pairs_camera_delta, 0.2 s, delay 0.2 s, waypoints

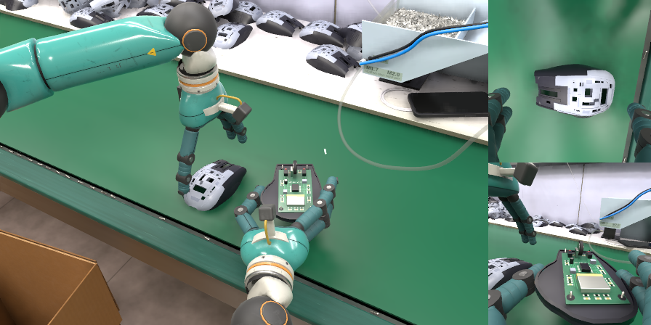R 58 46 788, 16 -62 77, 97 -6 -25, 85, tips 0 -35 146, 12 73 147, -12 60 147. L -54 -7 881, 8 75 66, -56 58 -59, 126, tips 0 75 146, 12 -74 146, -12 -74 147. Camera 618, -6 -76 -65

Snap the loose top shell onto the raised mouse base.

R: position x=+0 y=+0 z=-1 grip=-14 thumb thumb_x=+0 thumb_y=+30 thumb_z=-9 index index_x=+0 index_y=+0 index_z=+0 middle middle_x=+0 middle_y=-42 middle_z=-3 | L: position x=+0 y=+30 z=+17 rotation rx=+0.0 ry=+0.9 rz=+0.7 thumb thumb_x=+0 thumb_y=+0 thumb_z=+0 index index_x=+0 index_y=+0 index_z=+1 middle middle_x=+0 middle_y=+1 middle_z=+1
